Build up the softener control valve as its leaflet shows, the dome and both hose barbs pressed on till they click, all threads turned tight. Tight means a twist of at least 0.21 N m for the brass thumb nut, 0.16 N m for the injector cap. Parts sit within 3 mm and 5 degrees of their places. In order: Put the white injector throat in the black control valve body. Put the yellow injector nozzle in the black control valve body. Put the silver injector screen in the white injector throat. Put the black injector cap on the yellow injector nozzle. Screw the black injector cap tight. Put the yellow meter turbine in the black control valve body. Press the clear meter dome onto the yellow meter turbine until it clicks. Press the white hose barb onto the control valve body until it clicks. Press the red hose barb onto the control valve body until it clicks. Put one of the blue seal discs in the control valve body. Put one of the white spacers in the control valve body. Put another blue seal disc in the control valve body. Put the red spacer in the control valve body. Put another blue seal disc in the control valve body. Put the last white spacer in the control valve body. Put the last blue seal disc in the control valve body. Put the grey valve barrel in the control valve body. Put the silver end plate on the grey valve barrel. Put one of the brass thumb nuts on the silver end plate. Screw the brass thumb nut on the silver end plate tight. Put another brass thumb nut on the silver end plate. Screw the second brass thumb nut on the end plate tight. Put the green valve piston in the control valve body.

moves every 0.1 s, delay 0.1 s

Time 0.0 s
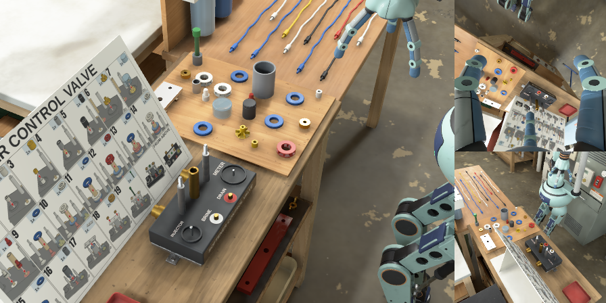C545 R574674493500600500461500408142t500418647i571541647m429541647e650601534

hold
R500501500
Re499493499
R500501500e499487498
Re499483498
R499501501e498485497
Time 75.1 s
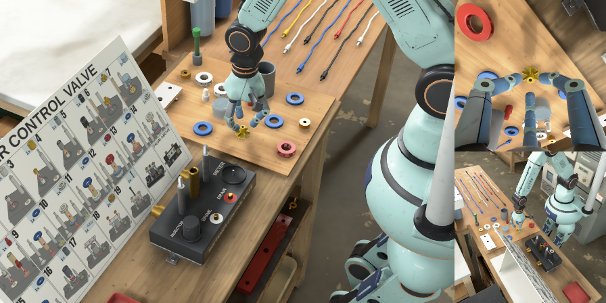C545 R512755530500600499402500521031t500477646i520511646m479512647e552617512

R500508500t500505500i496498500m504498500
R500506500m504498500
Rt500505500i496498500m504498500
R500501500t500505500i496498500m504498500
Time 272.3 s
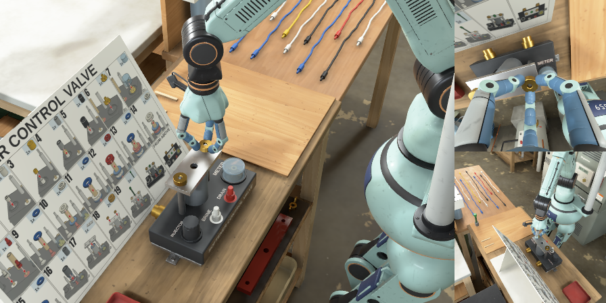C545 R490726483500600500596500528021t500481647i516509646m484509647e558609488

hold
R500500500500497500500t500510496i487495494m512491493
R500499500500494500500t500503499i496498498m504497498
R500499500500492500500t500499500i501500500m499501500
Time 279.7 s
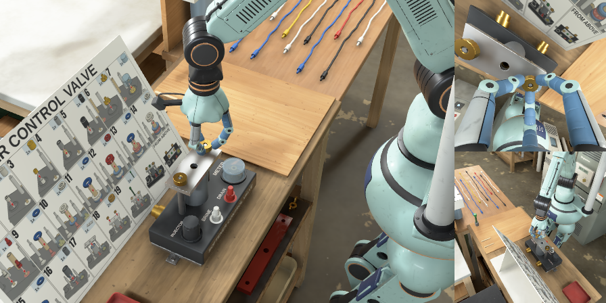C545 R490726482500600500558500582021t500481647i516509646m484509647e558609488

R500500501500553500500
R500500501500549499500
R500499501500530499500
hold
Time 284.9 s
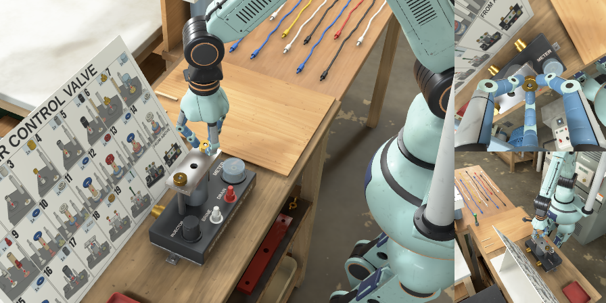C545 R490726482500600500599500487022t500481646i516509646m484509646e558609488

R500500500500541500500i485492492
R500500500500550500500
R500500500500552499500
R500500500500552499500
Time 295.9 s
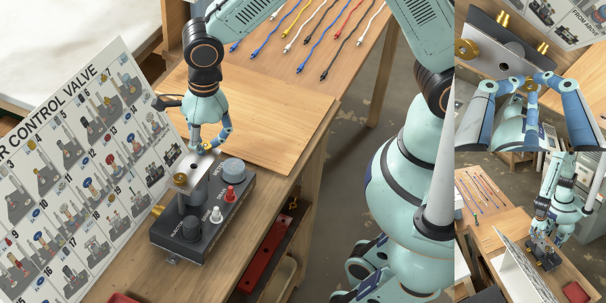C545 R490727482500600500544500590020t500482646i517504645m487513646e557609488

R501499500500529500500i472502487m513475487
R502499500500528500500i472503487m513473487
R502499500500528500500t501517492i471505487m511472487
R502499500500527500500
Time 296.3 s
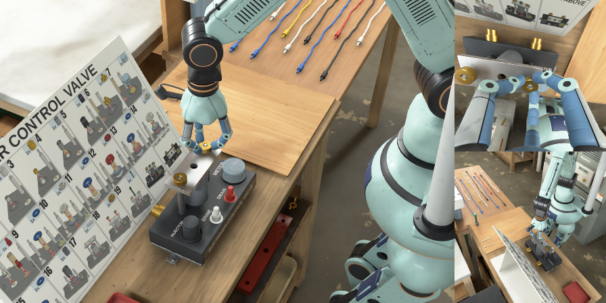C545 R490727482500600499580500560020t500482646i517501645m488515646e558609488

R502499500500518500500t501517491i471507487m511470486
hold
Rt501518491i478501489
hold
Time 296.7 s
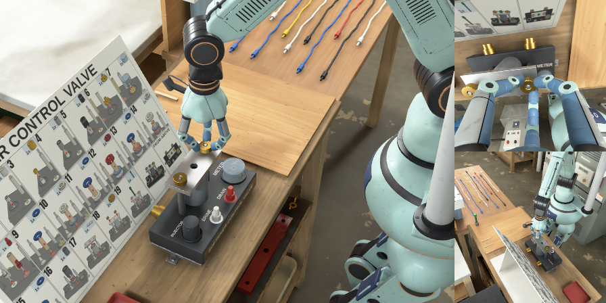C545 R490727483500600499590501543019t500481647i511509645m488514646e558609488

Rt501514493i486496492m511479489
R501499496500498499500t500505498i494500498m504494498
R501499497500495499500t500499500i501501500m499500500
R501499497500492500500t500497500i502502500m497501500
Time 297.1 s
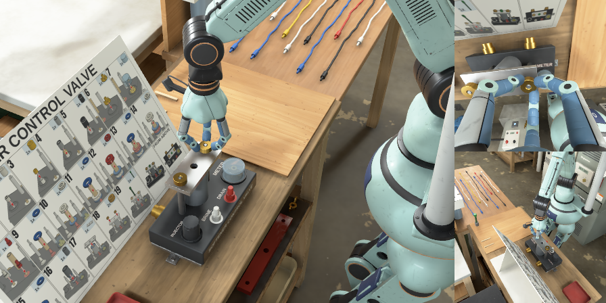C545 R490727483500600500589500545021t500480647i513509645m488516646e558609488

R501499498500488500500t500495500i503502500m495501500
R501500499500472500500
R500501500500458500500i500501499
R500500500500470500500t500500499
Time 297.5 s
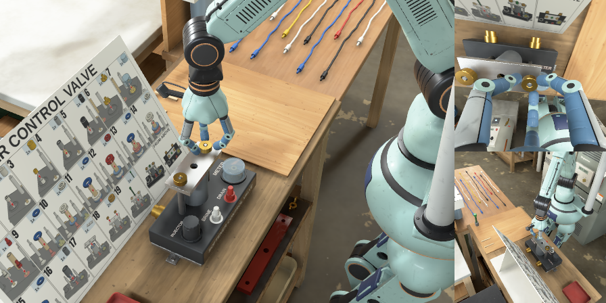C545 R490726483500600500571500570029t500476647i516511646m484517646e558609488

R500500500500489500500t500501500
hold
hold
Rt500505500i500498502m501492501
hold
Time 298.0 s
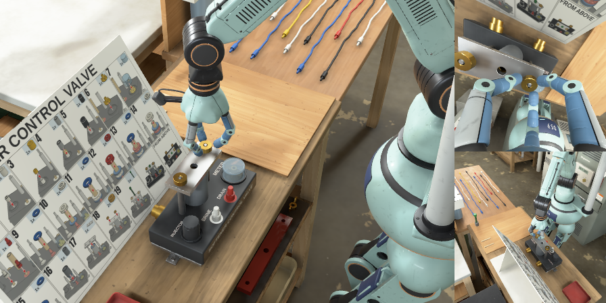C545 R490726483500600500557500582029t500476647i516511645m483517646e558609488

Rt500506500i499498501
Rt500500499i496497500m504495500
Rt500505498i495496498m506496497
Rt500512495i487492493m514491492
Rt500519491i480488487m521488486
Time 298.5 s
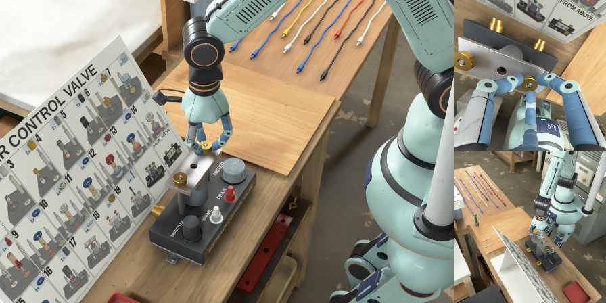C545 R490726483500600500557500582021t500480647i515509647m485510647e558609488

Rt500519491i479487486m522487486
R500499500500501500500
R500499500500509500500
R500499500500518500500
R500499501500523500500m520486486
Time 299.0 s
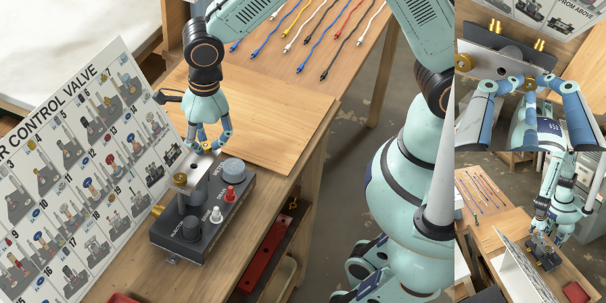C545 R490727483500600500564500576020t500481646i515509646m487511646e558609488

R499499501500524500500
R499499501500524500500i478491487m517483487
R499499501500522500500i477492487m515481488
R499499501500514500500i476494487m513479488
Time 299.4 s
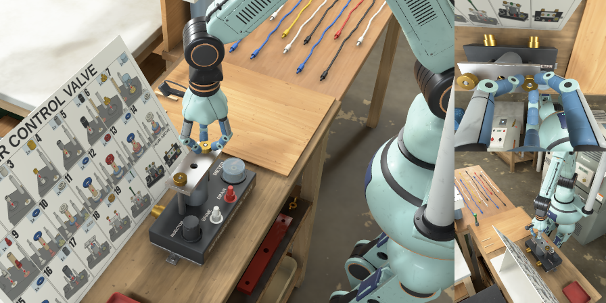C545 R490727482500600500584500554021t500481647i517505646m490514646e558609488

hold
Rt500518491i477497488m513476487
Rm514475486
Rt500514493i485495492m513482489
R500499499500497500500t500505498i494499498m504494498
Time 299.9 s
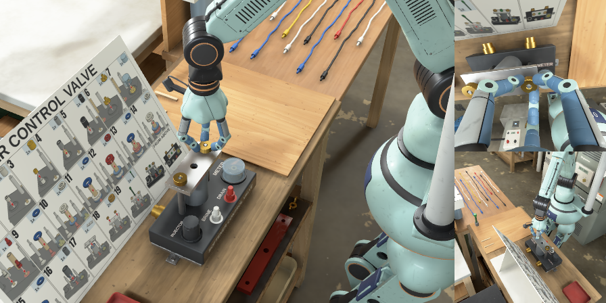C545 R490727483500600499590500543020t500481646i515504645m489515646e558609488

R500499499500494500500t500499500i501500500m499501500
R500499499501492500500t500497500i502502500m497501500
R501499500501489500500t500495500i503502500m496502500
R501500500500474500500
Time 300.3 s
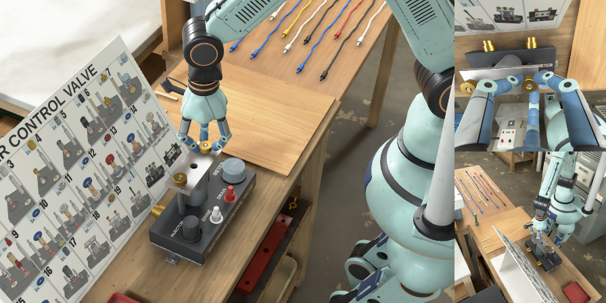C545 R490726483500600500587500550024t500479647i517505646m487516647e558609488

R500500500499458500500m498501500
R500500500500450500500t500501500i502503500m497499500
R500500500500449500500t500501500
R500500500500449500500m497498500
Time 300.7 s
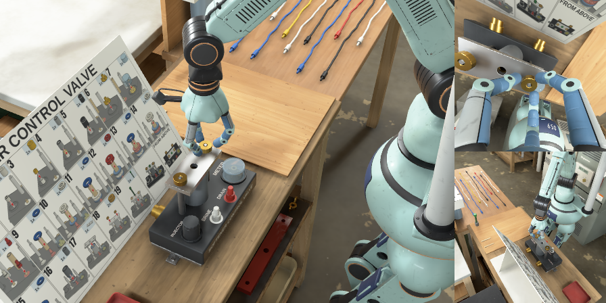C545 R490726483500600500548500588030t500475647i519507646m484517646e558609488

R500500500500449500500i501503500m497497500
R500500500500449500500
R500500500499452500500m498498500
R500500500499470500500i500502501m499498500
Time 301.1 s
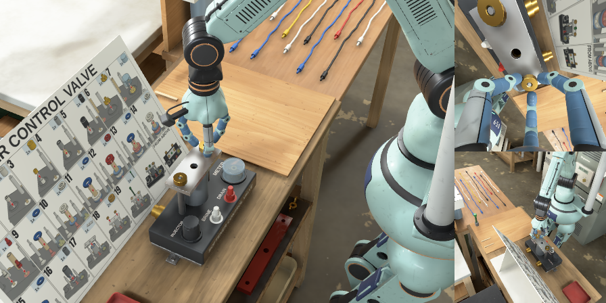C545 R490726483500600500474500597032t500476647i521510646m480514647e558609488

Rm499499500
hold
hold
Rt500505500i495497500m504497500
hold
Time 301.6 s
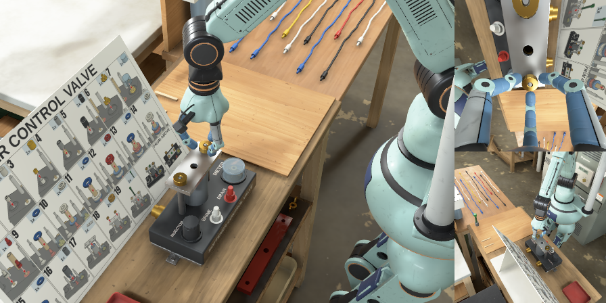C545 R490726483500600500450501586032t500476647i521512647m479512647e558609488

Rt500505500i495497500m504497500
Rt500500499i499499500m504497500
Rm504498500
Rm505498500
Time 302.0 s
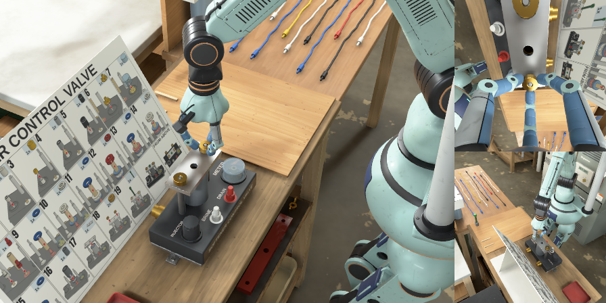C545 R490726483500600500450501586025t500478647i518510648m484509647e558609488

Rt500509497i490494495m507496496
Rt500514495i483490491m513493492
R500500500500506500500t500515494i482490490m515492491
R499500500500517500500
R499500500500525500500t500515494i480489489m516490490
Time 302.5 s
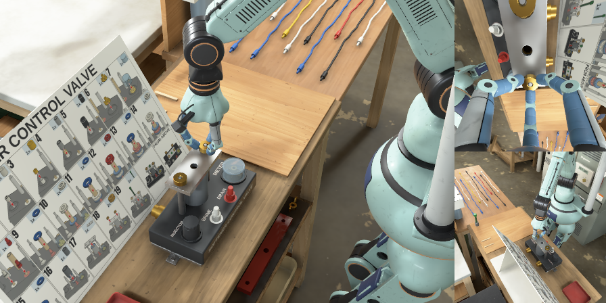C545 R490726483500600500456501590022t500480646i517509647m486509646e558609488

R499500500500528500500t500517493i477489488m517488489
R500500500501528500500t500517492i476490487m518486488
R500500501501528500500t500518491i474493486m518483486
R500500501500528500500i474495486
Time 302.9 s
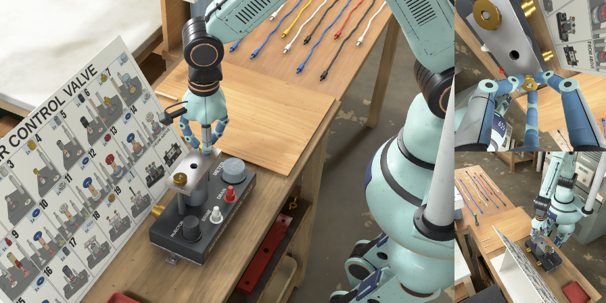C545 R490726483500600500500500600021t500481646i518504646m489513646e558609488

R500499501500528500500i473497486m515480487
R500499501500528500500i472498486m513478487
R500499500500529500500i473498487m511476488
R500499501500529500500i473499487m509474488
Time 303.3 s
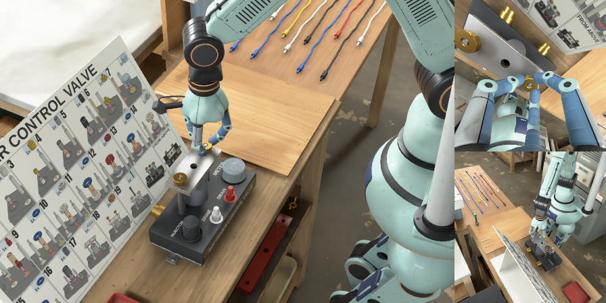C545 R490727483500600500535500594020t500480646i516504645m491515645e558609488

R502499499500529500500i476501489m510472487
R502499498500522500500t501519491i478503490m509471487
R502499498500511499500t501519491i478505491
hold
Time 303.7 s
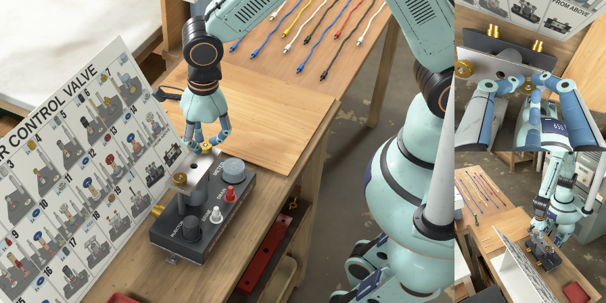C545 R490727483500600500566500575018t500481646i514502645m493516645e557609488

Rt501518491i478507491m507469487
hold
R503498498t501509496i488503496m507485494
Rt500501500i500499500m501500500
R503497498t500498500i502501500m498501500
R502495499t500496500i503503500m495501500
R501493499t500490500i509509500m487504501
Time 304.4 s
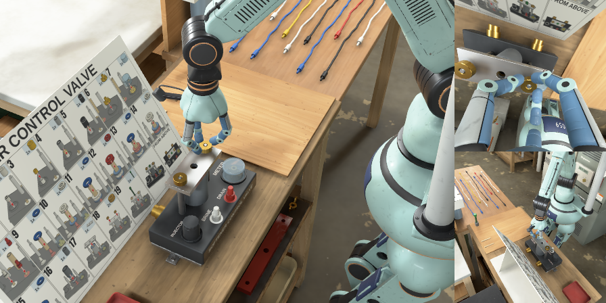C545 R490726483500600500566500575024t500479647i518501646m493519645e558609488

R501491499t500488499i512512500m482501501
R500488505500498500500t500493500i509511501m486498502
R499484515500495500500t500498500i504507501m491496501
R498484528500491500500
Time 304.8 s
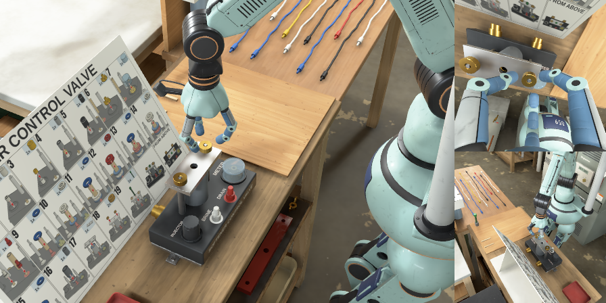C545 R490722483500600500566500575044t500468646i527512646m478519646e560608488

R497487540500487500500t500501500m498498500
R496491548500485500500
R496494551500485500500
R496497552501484500500
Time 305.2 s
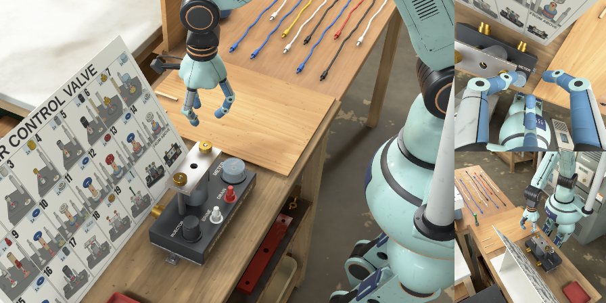C545 R489716499500600499552501586045t500469647i527515646m474515646e562607494

R496498552501483500500
R496499552501483500500
R496500553501484500500
R497502552501484500500
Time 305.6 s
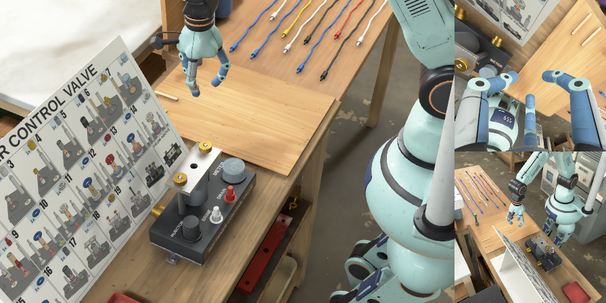C545 R487715522500600499529501596045t500469647i527515646m474515646e560609502

R496502551500484501500
R496502551500484501500
R496503552501484500500
R497504552501483500500
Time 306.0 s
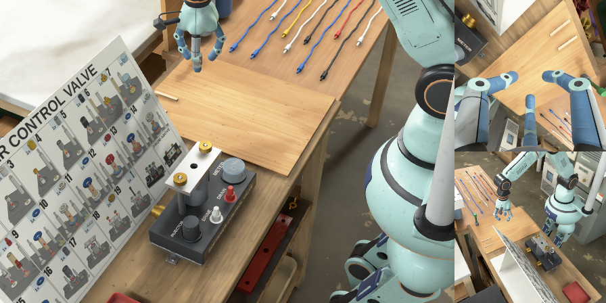C545 R485716548500600499502501600045t500469647i527515646m474515646e555616515

R496505552501483500500
R496506552501484500500
R496507551501484500500
R496508551501484501500
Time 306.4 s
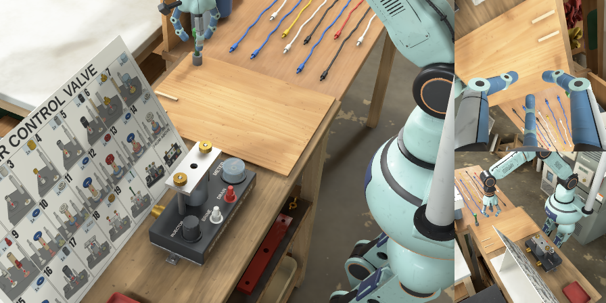C545 R484718567501600499480501598045t500469647i527515646m474515646e551624523

R496510551500484501500
R497512550500485500500
R497515547501485500500
R497517539501488501500
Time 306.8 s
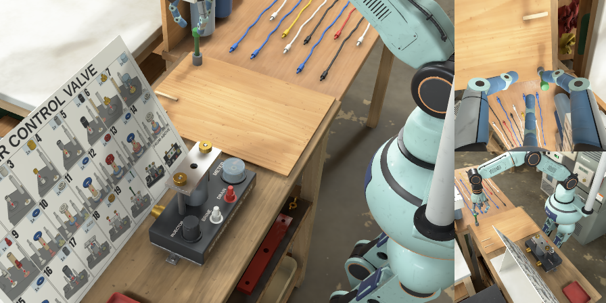C545 R482723592501600499455501589045t500469647i527515646m474515646e546643539

R498517525501492501500
R499512513501496500500
R499505505
hold
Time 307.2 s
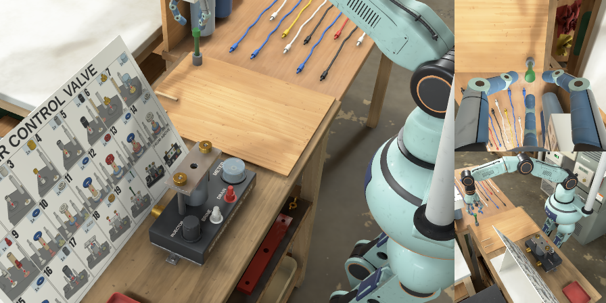C545 R481728602500600499446501584045t500469647i527515646m474515646e544651544

hold
hold
R501507499500499501500t500505500i496498500m504498500
R502514500
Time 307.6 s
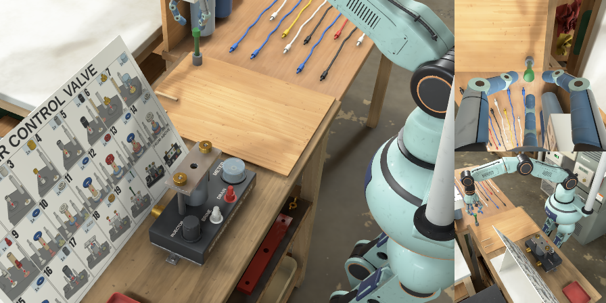C545 R481729602500600500446500584045t500469647i527515646m474515646e544652544

R502516500t500505500i496498500m504498500
R501514500t500505500i496498500m504498500
R500511500t500505500i496498500m504498500
R500507500t500505500i496498500m504498500
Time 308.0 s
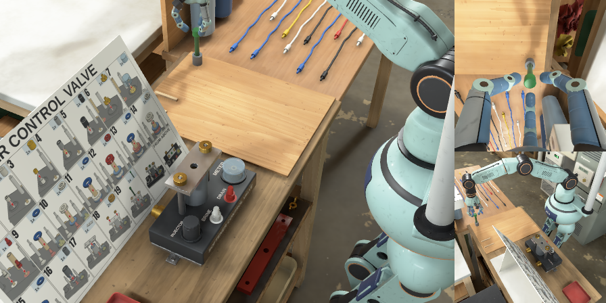C545 R482735602500600500445500584035t500475647i523513646m478513646e544652544

R500503500t500505500i496498500m504497500
R500501500t500505500i496498500m504497500
Rt500505500i496498500m504497500
Rt500505500i496498500m504498500
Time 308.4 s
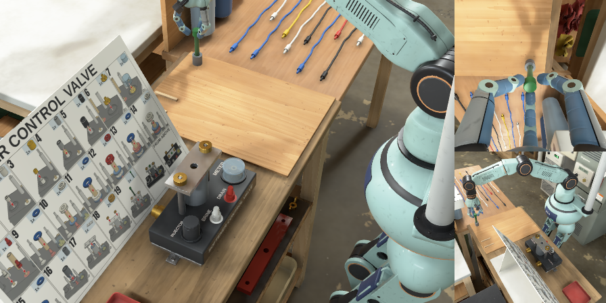C545 R482737602500600500445500584023t500482647i518510647m483510646e544653545

R500499500t500505500i496498500m504498500
R500496500t500502499i497498499m503498499
R500492500t500507496i490494494m510494494
R500486500t500512493i483490490m517490490
